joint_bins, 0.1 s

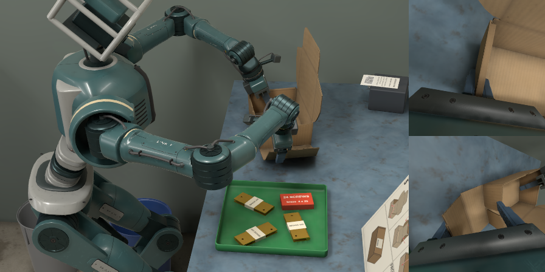R joints 93 43 -91 95 -65 63 46, 496 -80 63, 2 57 -82, -3 82 57, 88. L joints 97 51 -100 108 -110 71 -119, 530 217 22, 44 -1 -90, -1 -100 0, 9. Torso joints 237. Base. Camera 203 -1674 1040, 5 86 -51, 100 -8 -4

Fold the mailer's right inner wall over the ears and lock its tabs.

137 122 125 134 118 131 125 217 128 128 128 128 128 128 128 15 128 128 128 128
